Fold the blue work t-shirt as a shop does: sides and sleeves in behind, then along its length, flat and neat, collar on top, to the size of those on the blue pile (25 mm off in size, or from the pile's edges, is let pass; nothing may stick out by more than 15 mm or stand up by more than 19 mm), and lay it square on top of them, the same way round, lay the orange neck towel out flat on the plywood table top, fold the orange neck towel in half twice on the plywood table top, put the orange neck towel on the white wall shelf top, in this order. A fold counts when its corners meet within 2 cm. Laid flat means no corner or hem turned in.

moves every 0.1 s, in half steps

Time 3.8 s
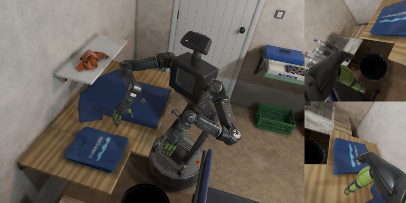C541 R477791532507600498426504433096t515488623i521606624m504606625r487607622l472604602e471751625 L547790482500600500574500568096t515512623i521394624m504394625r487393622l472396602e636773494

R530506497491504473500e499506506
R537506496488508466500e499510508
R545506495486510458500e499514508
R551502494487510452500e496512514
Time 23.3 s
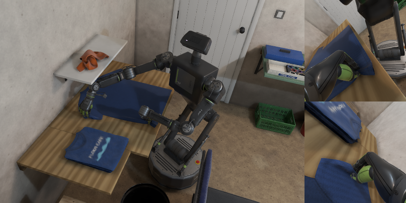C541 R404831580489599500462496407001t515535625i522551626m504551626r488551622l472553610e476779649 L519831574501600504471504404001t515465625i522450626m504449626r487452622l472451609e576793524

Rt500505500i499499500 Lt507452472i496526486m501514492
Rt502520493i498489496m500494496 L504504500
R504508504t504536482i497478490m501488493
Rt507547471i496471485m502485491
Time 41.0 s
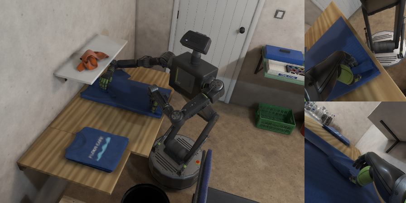C541 R427825658483583448474445421035t515522624i521573625m504571625r487571623l472575609e512787704 L527828601491594468473467410037t515479624i521428625m504426626r487429622l472426609e560781532

R505494507t500497500i500502500m500504500 L505498507504500500500t500502500i500498500
R505496507504500500500t500502500i500498501l500501500e501490508 L503496506506500501500
R505496507r500501500 L503496506506500499500m500501500r500499500
R505494507502500498500m500499500 L505498507504500498500
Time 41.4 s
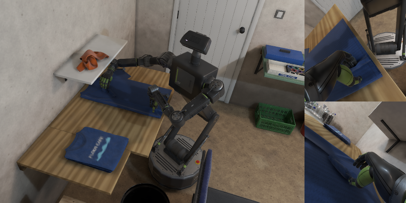C541 R428824659483585450474447419041t515519624i521575625m504575625r487575622l472577609e512785706 L527828602491596472472470409041t515481624i521425625m504425626r487425621l472423609e561782532

R505494507502500498500 L505498509504500498500
R505494507504500500500 L503498508
R505494507504500500500 L503498506504500500500
R505494507 L505498507504500498500
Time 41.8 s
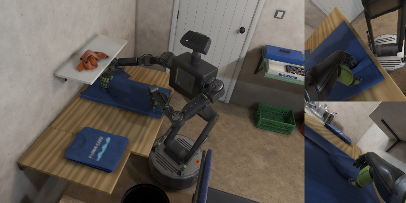C541 R428824661484586452473449418040t515519624i521574625m504574625r487575622l472577609e513784707 L528828604492596474472473408040t515481624i521425625m504426626r487425621l472423609e561783532

R505496507502500498500 L504496504504500498500
L502498504
hold
hold
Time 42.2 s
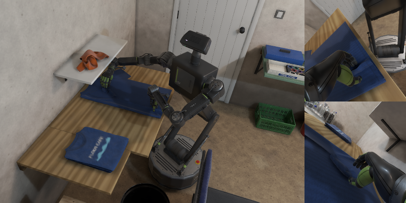C541 R429824662484587453473450418040t515519624i521574625m504574625r487575622l472577609e513784707 L528828605493597476472475407040t515481624i521425625m504426626r487425621l472423609e561783533

L502498498
hold
R502496498t500505500i500494500m500494500r500494500l500493500
R501494492504502500500t500511500i500488500m500488500r500488500l500488500 L502496498502500500500
R500492482506504499500t500511500m500489500r500488500 L500492498
R499492474508504497500i500494500m500494500r500494500 L500490498502500500500
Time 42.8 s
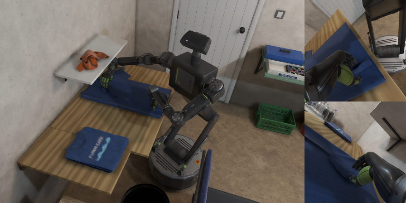C541 R428823660484588456471453417019t515529624i521563625m504563625r487564622l472566609e513783708 L528827605493597477472476407040t515481624i521425625m504426626r487425621l472423609e561783532

R498490468511506495500t500502500i500497500m500498500r500497500 L498488498502500498500
R496490461513508495500m500499500r500499500 L496486496504500498500
R495490457515508496500t500509497i500493498m500496498e485470508 L496484496
R496492459517510496500t500503499i500498499m500498499 L499482494504500500500e497488494
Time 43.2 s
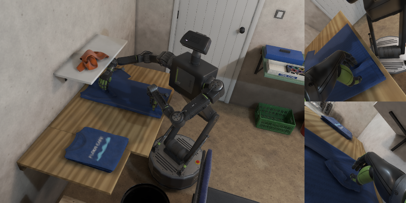C541 R427822652486593466464463414010t515534623i521559625m504560624r487562622l472565609e511778710 L527824605493598479472478407040t515481624i521425625m504426626r487425621l472423609e561782532

R496494463517510494500t501509497i500495498m500497499 L498482496504500498500e493480491
R498496466515510494500t500498501i500502501m500501501 L496484496504500498500e493478491
R498498468515508496500t500504499i500498500m500499500 L496484496504500498500e493480493
R499504470515508496500t501508498i500496499m500498499 L497482494504500498500e495480491
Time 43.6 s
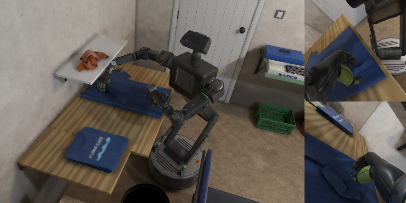C541 R426822645489597478457475413006t516537622i521558625m504560625r487562622l472565609e506770711 L526821604495598482471482406040t515481624i521426625m504426626r487425621l472423609e560778529

R499512472513510495500t499495502i500503501m500502501 L496484496504500498500e495480491
R501516476511510495500m500503501 L496484496504500500500e495480491
R502520482511508495500t499491503 L498484496504500500500e495482493
R505516492508506497500 L498484496504500498500e496488496
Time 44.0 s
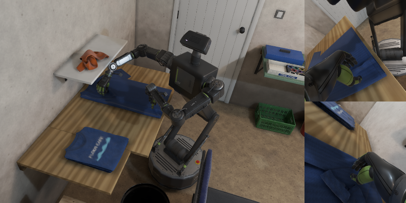C541 R426827641492599487450484415014t515532624i521561626m504562625r487562622l472565609e500762709 L525817603495599486471485405040t515481624i521426625m504426626r487425621l472423609e559774527

R508512503504506498500i500501500 L498486498
R511508509502506498500 L500488498502500500500
R509504511 L502492498502500500500
L502496498
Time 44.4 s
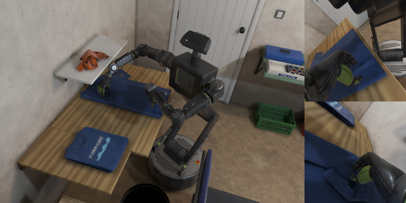C541 R427829643493599488447486416015t515532625i521562626m504562625r487562622l472565609e500761709 L525816603496599487471487405040t515481624i521426625m504426626r487425621l472423609e559773526

R504498502
hold
hold
R511498509
R516496518
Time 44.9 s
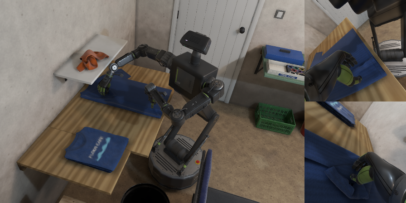C541 R428829644493599488447486416015t515532625i521562626m504562625r487562622l472565609e502762710 L524816603496599487471487405040t515481624i521426625m504426626r487425621l472423609e559773526

R520496522
R518496522
R518498522
R516498522
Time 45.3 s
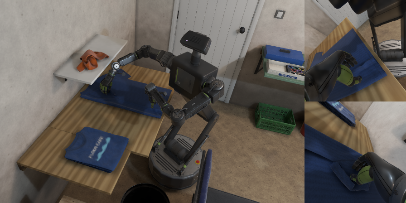C541 R431829649492599488447486416015t515532625i521562626m504562625r487562622l472565609e507766713 L525816603496599487471487405040t515481624i521426625m504426626r487425621l472423609e559773526

R518498522e519504510
R518496522e521504510
R518496522
R516498522
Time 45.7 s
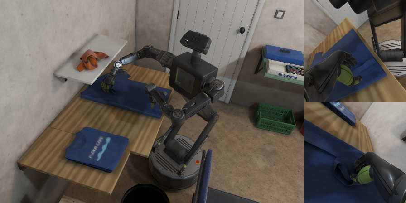C541 R434829654492599488447486416015t515532625i521562626m504562625r487562622l472565609e512767715 L525816603496599487471487405040t515481624i521426625m504426626r487425621l472423609e559773526

R516498522
R515496524500502500500e525516507
R518496522e528522505
R518498522e526522503
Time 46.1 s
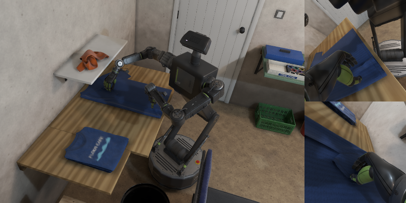C541 R438829659492599488447486417015t515532625i521562626m504562625r487562622l472565609e518771717 L525816603496599487471487405040t515481624i521426625m504426626r487425621l472423609e559773526

R516498522e522516502
R514498520
R511496511
hold
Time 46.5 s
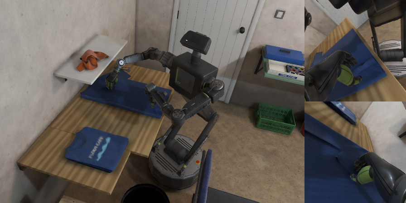C541 R440829663492599488447486417015t515532625i521562626m504562625r487562622l472565609e523773717 L525816603496599487471486405040t515481624i521426625m504426626r487425621l472423609e559773526

R502498500
hold
hold
R498496504500498500500
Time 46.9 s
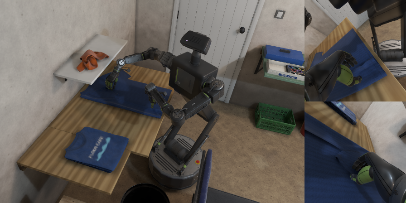C541 R440829663492599488447486416015t515532625i521562626m504562625r487562622l472565609e523773717 L525816603496599487471486405040t515481624i521426625m504426626r487425621l472423609e559773526

R493498509500496500500
R490498515500496500500
R488498519500496500500
R488498521500494500500
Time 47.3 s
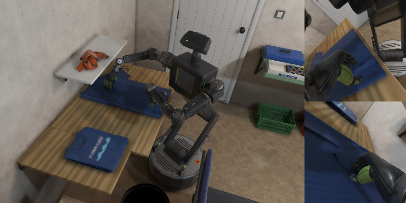C541 R437829666493599488450486415015t515532625i521562626m504562625r487562622l472565609e521774717 L525816603496599487471486405040t515481624i521426625m504426626r487425621l472423609e559773526

R491498523502494500500
R493498523500494500500
R496498522500494500500
R496496522498494500500
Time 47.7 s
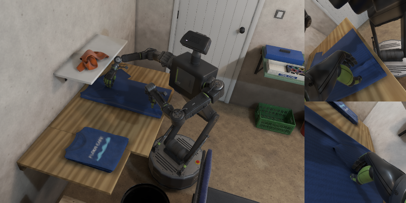C541 R435829671493599488454486412015t515532625i521562626m504562625r487562622l472565609e519774716 L525816603496599487471486405040t515481624i521426625m504426626r487425621l472423609e559773526

R495496524498496500500
R497496528498496500500
R499496528500496502500
R499496526498496502500
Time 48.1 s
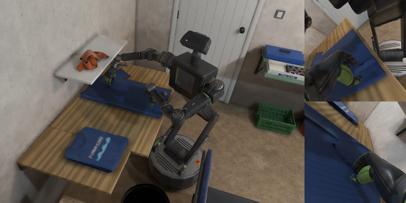C541 R434829677493599486457484411015t515532625i521562626m504562625r487562622l472565609e518775715 L525816603496599487471486405040t515481624i521426625m504426626r487425621l472423609e559773526

R503498526498496500500
R505496525498496500500
R506496523498496502500
R508494521498496502500
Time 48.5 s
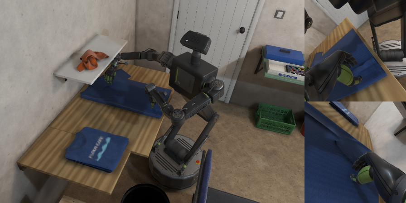C541 R435829683493598484460482410015t515532625i521562626m504562625r487562622l472565609e519776715 L525816603496599487471486405040t515481624i521426625m504426626r487425621l472423609e559773526

R512490517496496502500
R514486516496498502500e508496505
R516484516496498502500
R517480514496498502500
